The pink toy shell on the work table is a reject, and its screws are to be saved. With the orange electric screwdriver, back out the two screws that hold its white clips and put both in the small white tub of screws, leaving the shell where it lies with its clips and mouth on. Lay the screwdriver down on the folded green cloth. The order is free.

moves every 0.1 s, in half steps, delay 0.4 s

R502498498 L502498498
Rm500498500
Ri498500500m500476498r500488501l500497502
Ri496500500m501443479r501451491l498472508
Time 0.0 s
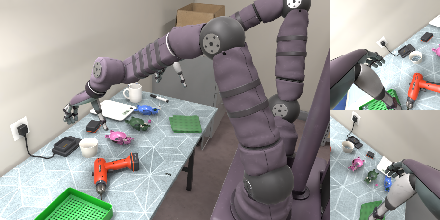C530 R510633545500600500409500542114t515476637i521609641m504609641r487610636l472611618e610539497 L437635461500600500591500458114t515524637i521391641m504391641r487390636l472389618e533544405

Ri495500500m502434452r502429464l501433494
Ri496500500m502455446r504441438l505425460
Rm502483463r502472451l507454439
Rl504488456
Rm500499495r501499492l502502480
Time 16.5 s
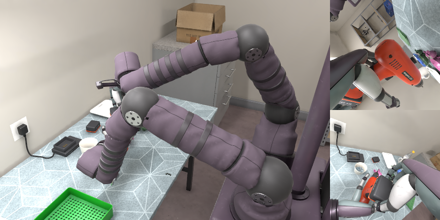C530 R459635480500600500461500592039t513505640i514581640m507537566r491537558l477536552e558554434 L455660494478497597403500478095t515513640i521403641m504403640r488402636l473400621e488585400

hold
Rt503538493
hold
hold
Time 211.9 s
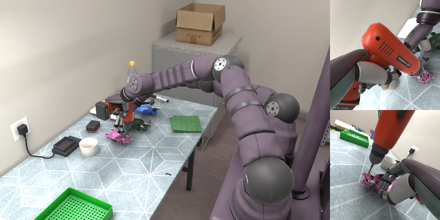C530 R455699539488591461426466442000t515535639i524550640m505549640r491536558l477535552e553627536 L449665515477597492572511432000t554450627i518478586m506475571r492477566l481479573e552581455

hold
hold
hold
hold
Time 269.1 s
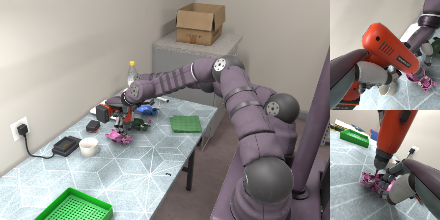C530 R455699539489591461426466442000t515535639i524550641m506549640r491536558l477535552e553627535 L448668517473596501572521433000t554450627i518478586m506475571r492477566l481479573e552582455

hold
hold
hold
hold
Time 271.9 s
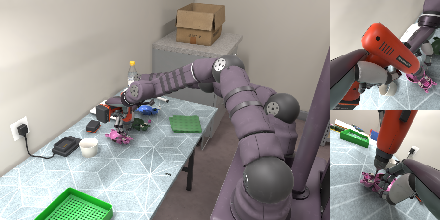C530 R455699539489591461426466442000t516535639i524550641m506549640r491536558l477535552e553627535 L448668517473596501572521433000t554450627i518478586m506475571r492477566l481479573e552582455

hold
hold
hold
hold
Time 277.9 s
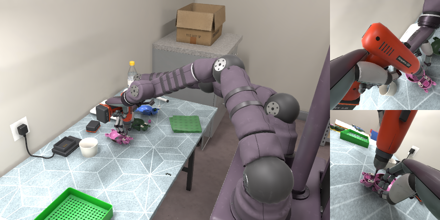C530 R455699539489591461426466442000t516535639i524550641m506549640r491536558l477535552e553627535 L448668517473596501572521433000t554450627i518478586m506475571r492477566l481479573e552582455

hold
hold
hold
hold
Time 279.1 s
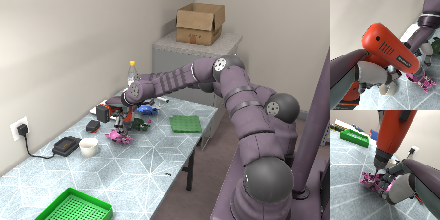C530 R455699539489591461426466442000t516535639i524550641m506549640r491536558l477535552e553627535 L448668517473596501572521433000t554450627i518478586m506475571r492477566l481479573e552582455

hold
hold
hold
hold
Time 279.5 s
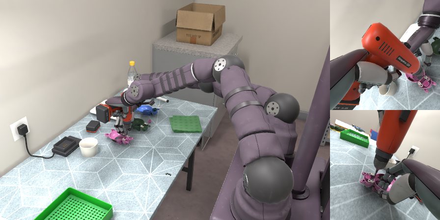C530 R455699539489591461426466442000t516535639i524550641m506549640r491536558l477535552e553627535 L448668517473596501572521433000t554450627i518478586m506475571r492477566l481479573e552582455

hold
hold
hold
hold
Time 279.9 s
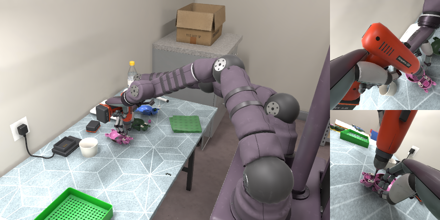C530 R455699539489591461426466442000t516535639i524550641m506549640r491536558l477535552e553627535 L448668517473596501572521433000t554450627i518478586m506475571r492477566l481479573e552582455

hold
hold
hold
hold
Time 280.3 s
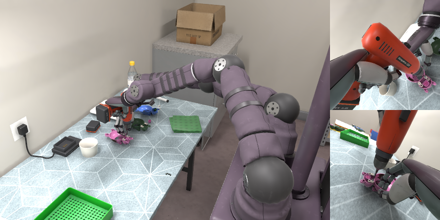C530 R455699539489591461426466442000t516535639i524550641m506549640r491536558l477535552e553627535 L448668517473596501572521433000t554450627i518478586m506475571r492477566l481479573e552582455

hold
hold
hold
hold
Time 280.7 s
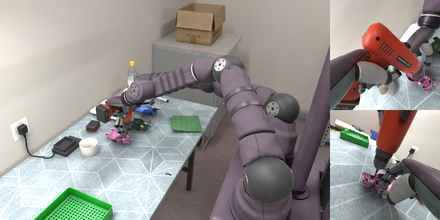C530 R455699539489591461426466442000t516535639i524550641m506549640r491536558l477535552e553627535 L448668517473596501572521433000t554450627i518478586m506475571r492477566l481479573e552582455

L501496496
L501498496
hold
L501498496
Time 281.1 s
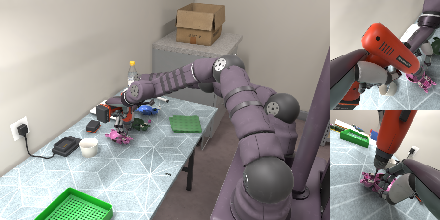C530 R455699539489591461426466442000t516535639i524550641m506549640r491536558l477535552e553627535 L448668517473596501572521433000t554450627i518478586m506475571r492477566l481479573e552582455

L501498496
L501498496
Rt502522492
L501494496
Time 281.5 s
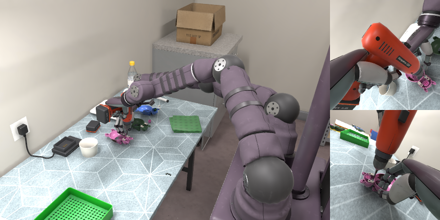C530 R455699539489591461426466442000t516535639i524550641m506549640r491536558l477535552e553627535 L448668517473596501572521433000t554450627i518478586m506475571r492477566l481479573e552582455

L502492498
hold
L502490498
L502490498
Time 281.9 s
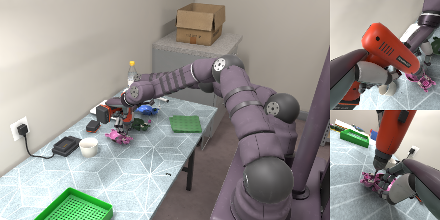C530 R455699539489591461426466442000t516535639i524550641m506549640r491536558l477535552e553627535 L448668516473596501572521433000t554450627i518478586m506475571r492477566l481479573e552581455

L502488500
L502488500
L502486500
L502486498
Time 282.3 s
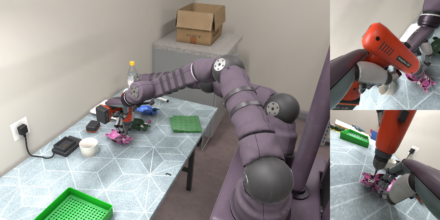C530 R455699539489591461426466442000t516535639i524550641m506549640r491536558l477535552e553627535 L449668516473596501572521433000t554450627i518478586m506475571r492477566l481479573e552581455

L502482498
L502480498
L502478498
L502478498
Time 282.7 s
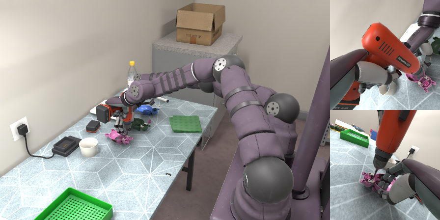C530 R455699539489591461426466442000t516535639i524550641m506549640r491536558l477535552e553627535 L449667517473596501572521433000t554450627i518478586m506475571r492477566l481479573e552581455

hold
hold
hold
hold
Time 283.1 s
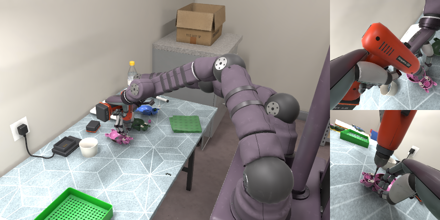C530 R455699539489591461426466442000t516535639i524550641m506549640r491536558l477535552e553627535 L449666517473596501572521433000t554450627i518478586m506475571r492477566l481479573e553580455

hold
hold
hold
hold
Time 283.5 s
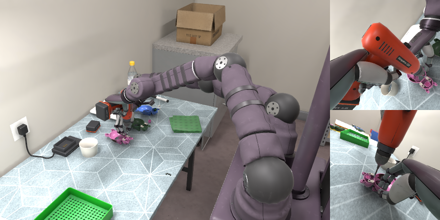C530 R455699539489591461426466442000t516535639i524550641m506549640r491536558l477535552e553627535 L449665517473596501572521433000t554450627i518478586m506475571r492477566l481479573e553580454

hold
hold
hold
hold
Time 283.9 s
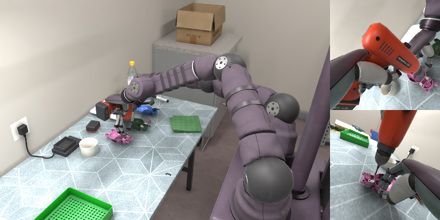C530 R455699539489591461426466442000t516535639i524550641m506549640r491536558l477535552e553627535 L449665517473596501572521433000t554450627i518478586m506475571r492477566l481479573e553580454

hold
hold
hold
hold
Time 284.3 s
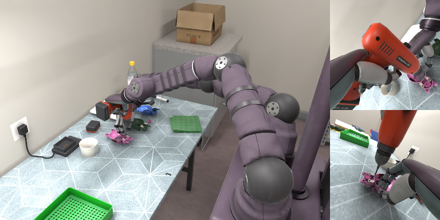C530 R455699539489591461426466442000t516535639i524550641m506549640r491536558l477535552e553627535 L449665517473596501572521433000t554450627i518478586m506475571r492477566l481479573e553580454

hold
hold
hold
hold
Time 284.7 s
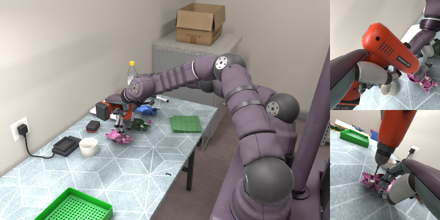C530 R455699539489591461426466442000t516535639i524550641m506549640r491536558l477535552e553627535 L449665517473596501572521433000t554450627i518478586m506475571r492477566l481479573e553580454

hold
hold
hold
hold
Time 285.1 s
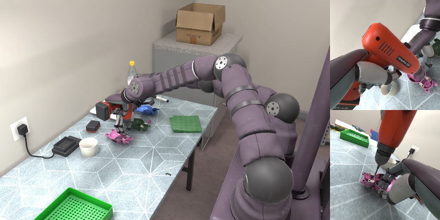C530 R455699539489591461426466442000t516535639i524550641m506549640r491536558l477535552e553627535 L449665517473596501572521433000t554450627i518478586m506475571r492477566l481479573e553580454

hold
hold
hold
hold
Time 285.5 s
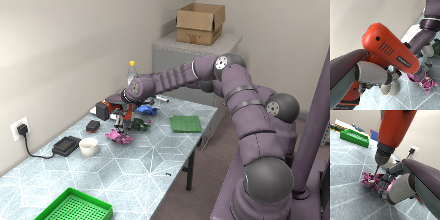C530 R455699539489591461426466442000t516535639i524550641m506549640r491536558l477535552e553627535 L449665517473596501572521433000t554450627i518478586m506475571r492477566l481479573e553580454

hold
hold
hold
hold
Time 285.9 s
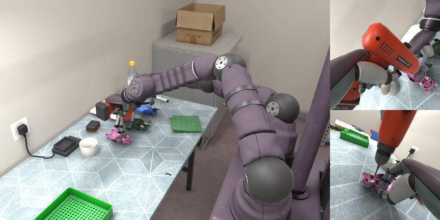C530 R455699539489591461426466442000t516535639i524550641m506549640r491536558l477535552e553627535 L449665517473596501572521433000t554450627i518478586m506475571r492477566l481479573e553580454

hold
hold
hold
hold
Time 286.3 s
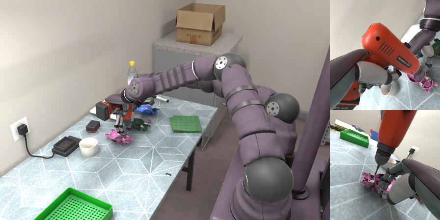C530 R455699539489591461426466442000t516535639i524550641m506549640r491536558l477535552e553627535 L449665517473596501572521433000t554450627i518478586m506475571r492477566l481479573e553580454

Lt508497496i500501503m500496497r499496497
Lt510497495i500498509m500496498
Lt513496493i501495511r499496498
Lt515496492i501494511
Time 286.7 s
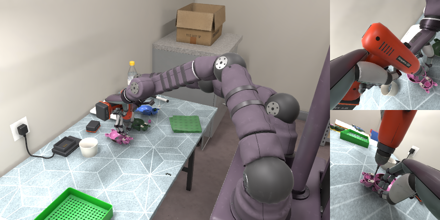C530 R455699539489591461426466442000t516535639i524550641m506549640r491536558l477535552e553627535 L449665517473596501572521433000t554450627i518478586m506475571r492477566l481479573e553580454

Li500495510m499495499r498495499
Li499501504m498495499
Li499504502m498494500r498495499
hold
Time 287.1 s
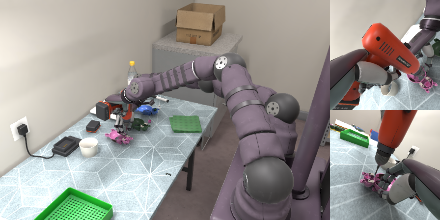C530 R455699539489591461426466442000t516535639i524550641m506549640r491536558l477535552e553627535 L449665517473596501572521433000t553450627i519475596m506475571r492477566l481479573e553580454

hold
hold
R504502497 L502488498
R504498497 L502484498
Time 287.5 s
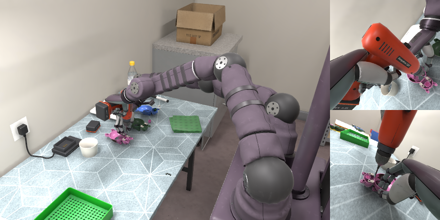C530 R455699539489591461426466442000t516535639i524550641m506549640r491536558l477535552e553627535 L449665517473596501572521433000t553449626i518475603m505474572r492477567l481479573e553580454

L502478498
L502472498
L502468498
L502464498
R502498498 L502468498
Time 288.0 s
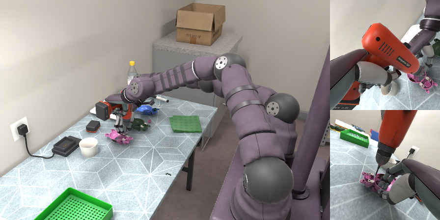C530 R455699539489591461426466442000t516535639i524550641m506549641r491536558l477535552e553627536 L449664517473596501572521433000t553449626i518476603m505474573r492477567l481479573e553579454

L502474498
L502482498
R501498496
hold
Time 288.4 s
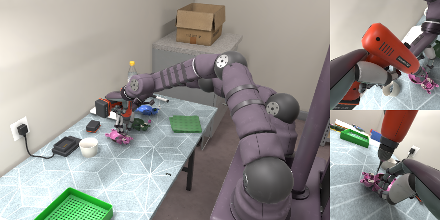C530 R455699539489592461426466442000t516535639i524550641m506549640r491536558l477535552e553626536 L449661517473596501572521433000t553449626i518476603m505474573r492477567l481479573e553578453

hold
hold
Rt501511496i499496498m499492496 L493492493
Rt499500500i500499500m500499500 L486492488
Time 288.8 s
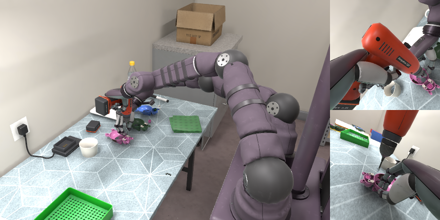C530 R455699540489592461426467442000t516535639i524550641m506549640r491536558l477535552e553626536 L449658517473596501572521433000t553449626i518476603m505474573r492477567l481479573e553577453

Rt500498500i500502500m500502500 L471492478502500498500
Rt500496500i500505500m500504500 L458492469504500497500
Rt500490500i500511500m500511500r500499503l500499502 L442492461
Rt499489500i500511500m500512500r500498506l501498505 L431492452506500497500
Rt499493500i500507500m500507500r500498506l501498505 L425492447506500497500
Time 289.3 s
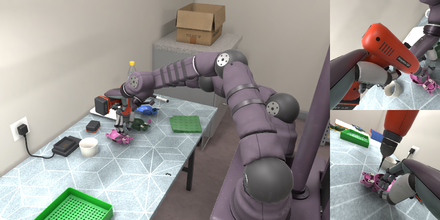C530 R455699539489592461426467442001t516534639i524550641m506550641r491536558l477535552e553626536 L448658516473596501572521433000t553449626i518476603m505474573r492477567l481479573e553576453

Ri499502500r500499507l501499506 L420492446506500497500
Rr500498506l500499505 L418490446506500497500
R502496498i500499500r500498505l500499504 L418490446506500497500
R502490500i500499500 L420490446506500497500
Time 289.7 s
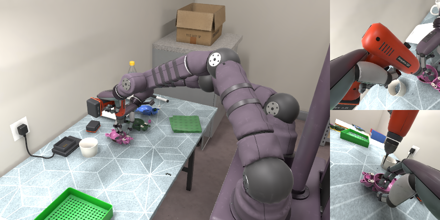C530 R455699539489592462426467442020t516525639i524560641m506560641r491535561l477534554e553626536 L440658512474596502572521433000t553449626i518476603m505474573r492477567l481479573e545574450

R504484503l500499501 L420490444506500497500
R505470507 L422492446508500497500
R506460511 L425494447
R499450510498506498500 L434498454506500497500
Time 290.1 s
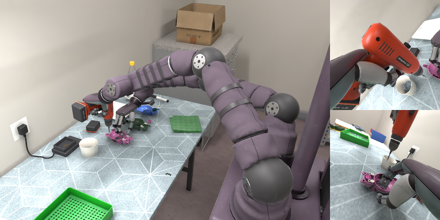C530 R455699539489592462426467442025t515522639i524562641m506562641r491532569l478532561e553626536 L428658504475597504572521434000t553449626i518476603m505474573r492477567l481479573e533572444

R493444505497512494500 L446502461
R479444495495524491500 L464510472504500497500
R467450480492534487500 L478518483
R453456466488544483500 L491524489
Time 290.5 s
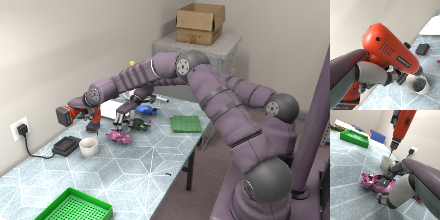C530 R455696541489592462426467442024t515522639i524561641m506562641r491532570l478531562e554624536 L416658496476597506572522434000t553449626i518476603m505474573r492477567l481479573e521572436

R442462457487552479500 L497528494
R437464452485556478500 L499526496
R435464448487558476500 L502522498
R435466448487560476500 L502516498
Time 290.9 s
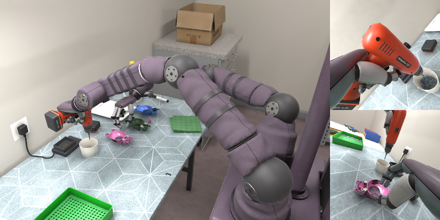C530 R453689541489591461419469450024t515522639i524561641m506562641r491532570l478531562e555619538 L408660492477597507572522435000t553449626i518476603m505474573r492477567l481479573e514574432

R432466446487560476500 L502508498
R432466446487560477500
R433466448487558477500
R439468451487554479500 L504496497
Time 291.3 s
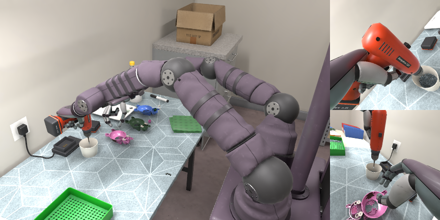C530 R443683534488589457406476477024t515522639i524561641m506562641r491532570l478531562e554609536 L408665491477597507572522435000t553449626i518476603m505474573r492477567l481479573e512577432

R446470457489548481500
R457476467492540487500
R469480476495528491500
R482488484497518494500
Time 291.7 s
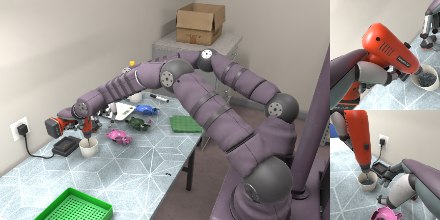C530 R433679526486588454401489508024t515522639i524561641m506562641r491532570l478531562e548598528 L408667491477597508572523435000t553449626i518476603m505474573r492477567l481479573e511578432

hold
hold
hold
R502496498
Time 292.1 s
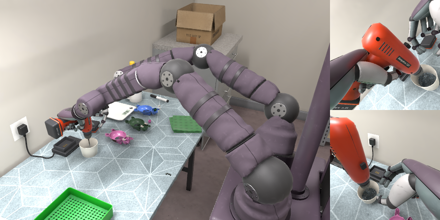C530 R425675521483587453405498530024t515522639i524561641m506562641r491532570l478531562e541591517 L408667491477597508572523435000t553449626i518476603m505474573r492477567l481479573e511578432

hold
hold
Rt500495502i500507502m500496497
Rt500481503i498523503m499482483
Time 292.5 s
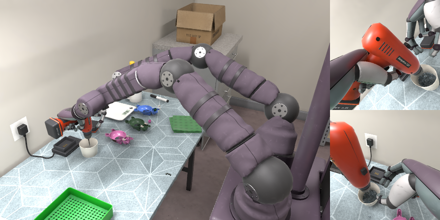C530 R424674520483586453406500534024t515522639i524561641m506562641r491532570l478531562e540590515 L408667491477597508572523435000t553449626i518476603m505474573r492477567l481479573e511578432

Rt500467501i498538502m499475463
Rt501465498i494538498m501479453
Rt500471495i493525497m501493464
Ri494511497m501500479
Rm501500490
hold
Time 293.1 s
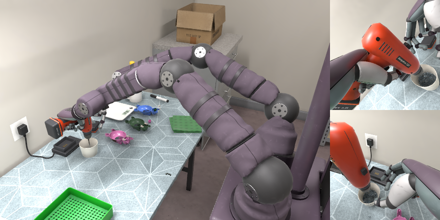C530 R424674520483587453406500534045t515504642i522584644m505543621r491532570l478531562e540590515 L408667491477597508572523435000t553449626i518476603m505474573r492477567l481479573e511578432

Rt500505502i500494500
Rt500517502i500487500m500500499
Rt500517502i500488500
Rt500512500i500488500
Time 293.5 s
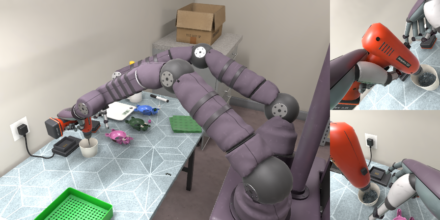C530 R424674520483587453406500534082t515476637i515609641m506536582r491532570l478531562e540590515 L408667491477597508572523435000t553449626i518476603m505474573r492477567l481479573e511578432

Rt500510499i500488500
Rt500511500i500488500
Rt500512500i500488500
Rt500511500i500488500
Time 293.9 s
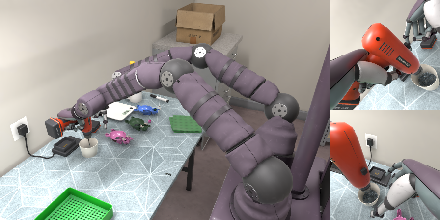C530 R424674520483587453406500534061t515490640i515598640m507535580r491532570l478531562e540590515 L408667491477597508572523435000t553449626i518476603m505474573r492477567l481479573e511578432

Rt500509500i500488500
Rt500506500i500488500
Rt500504500i500488500
Rt500503500i500488500
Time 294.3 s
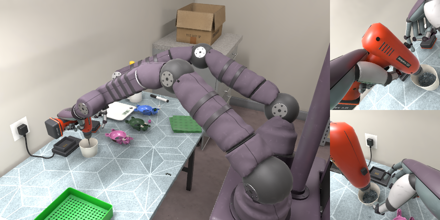C530 R424674520483587453406500534041t515503640i515583640m507535580r491532570l478531562e540590515 L408667491477597508572523435000t553449626i518476603m505474573r492477567l481479573e511578432

Rt500505500i500493500
Rt500507500i500495500
Rt500510500i500496500
Rt500502500i500496499
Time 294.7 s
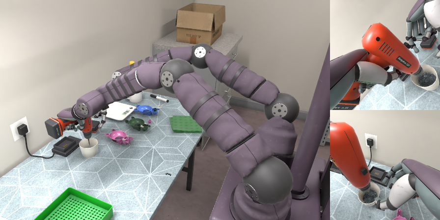C530 R424674520483587453406500534024t515512640i515567641m507535580r491532570l478531562e540590515 L408667491477597508572523435000t553449626i518476603m505474573r492477567l481479573e511578432

Rt501513497i502484494m500500497r500501498l500501498
Rt500504500i500499500m500501500r500500501l500500501
Rm500500501r500500501l500500501
Rt500505500i500499500m500500501r500500501l500500501
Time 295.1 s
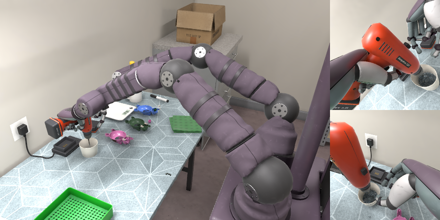C530 R424674520483587453406500534012t515520640i515559641m507535580r491532570l478531562e540590515 L408667491477597508572523435000t553449626i518476603m505474573r492477567l481479573e511578432

Rt500500501i500503501m500500501
Rt500499500i499503501
hold
hold
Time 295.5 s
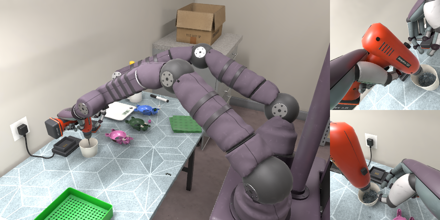C530 R424674520483587453406500534003t515527639i516554640m507535579r491532570l478532563e540590515 L408667491477597508572523435000t553449626i518476603m505474573r492477567l481479573e511578432

hold
R502498498
R499500496
R499504492
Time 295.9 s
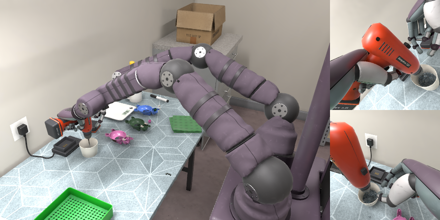C530 R424674520483587453406500534004t515527639i515557641m507535580r491532570l478532562e540590515 L408667491477597508572523435000t553449626i518476603m505474573r492477567l481479573e511578432

R499508490
R498512488
R498514486
R496516484
R496518484
R496518484
